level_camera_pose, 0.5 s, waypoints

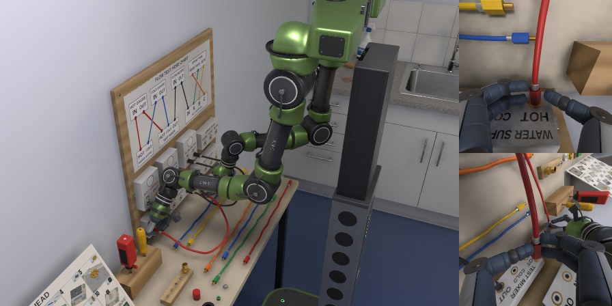R -101 1091 1393, -60 66 -45, -41 -74 -53, 7, tips 0 -10 125, 12 13 131, -12 14 131. L -280 1186 1300, -18 98 8, -50 -2 -87, 22, tips 0 20 129, 12 -19 130, -12 -19 130. Base. Camera 2106, 0 54 84, 100 1 0
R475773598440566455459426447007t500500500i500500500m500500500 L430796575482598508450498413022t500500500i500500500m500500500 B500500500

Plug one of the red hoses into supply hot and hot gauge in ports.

R459769586451577459461439431000t500510495i500488493m500487493 L439778557482597519469513406025t500501500i500499501m500499500
